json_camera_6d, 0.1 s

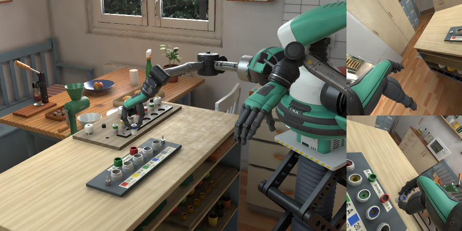R -151 38 1571, 1 92 39, -100 -1 6, 14, tips 16 31 124, 23 59 125, 7 61 125, -10 41 57, -22 41 52. L 214 44 1070, 2 93 38, 87 -21 45, 96, tips 15 12 123, 21 -106 124, 4 -106 125, -13 -107 122, -28 -104 102. Base. Camera 747, -2 -93 -38
{"right": {"position": [-0.151, 0.038, 1.571], "rotation": [-0.058, 0.386, -0.921, -0.998, -0.009, 0.059], "gripper": 0.014, "thumb": [0.016, 0.031, 0.124], "index": [0.023, 0.059, 0.125], "middle": [0.007, 0.061, 0.125], "ring": [-0.010, 0.041, 0.057], "little": [-0.022, 0.041, 0.052]}, "left": {"position": [0.214, 0.044, 1.070], "rotation": [-0.499, -0.318, 0.806, 0.867, -0.206, 0.455], "gripper": 0.096, "thumb": [0.015, 0.012, 0.123], "index": [0.021, -0.106, 0.124], "middle": [0.004, -0.106, 0.125], "ring": [-0.013, -0.107, 0.122], "little": [-0.028, -0.104, 0.102]}, "base": [0.000, 0.000, 0.000]}

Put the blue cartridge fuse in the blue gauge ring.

{"right": {"position": [-0.119, 0.054, 1.546], "rotation": [-0.011, 0.380, -0.925, -1.000, 0.015, 0.017], "gripper": 0.000, "thumb": [0.016, 0.041, 0.122], "index": [0.023, 0.055, 0.124], "middle": [0.006, 0.055, 0.123], "ring": [-0.010, 0.043, 0.056], "little": [-0.022, 0.042, 0.051]}, "left": {"position": [0.214, 0.044, 1.070], "rotation": [-0.499, -0.318, 0.806, 0.867, -0.206, 0.455], "gripper": 0.096, "thumb": [0.015, 0.012, 0.123], "index": [0.021, -0.106, 0.124], "middle": [0.004, -0.106, 0.125], "ring": [-0.013, -0.107, 0.122], "little": [-0.028, -0.104, 0.102]}, "base": [0.000, 0.000, 0.000]}
